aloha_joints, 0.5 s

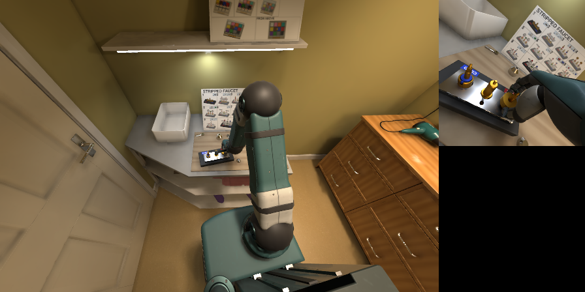R joints 1 37 128 -23 9, 540 11 69, 2 10 -99, 99 -15 1, 29, tips 14 29 124, 24 74 125, 7 72 125. Torso joints 655. Base. Head -12 52. Camera 14 157 821, 61 -13 -78, -21 -98 0
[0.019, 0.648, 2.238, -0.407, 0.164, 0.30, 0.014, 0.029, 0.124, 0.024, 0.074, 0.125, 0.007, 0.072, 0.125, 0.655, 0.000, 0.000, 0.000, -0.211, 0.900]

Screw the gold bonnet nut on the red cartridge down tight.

[0.055, 0.757, 2.366, -0.859, 0.881, 0.14, 0.017, 0.044, 0.120, 0.023, 0.067, 0.124, 0.006, 0.066, 0.124, 0.656, 0.000, 0.000, 0.000, -0.211, 0.900]
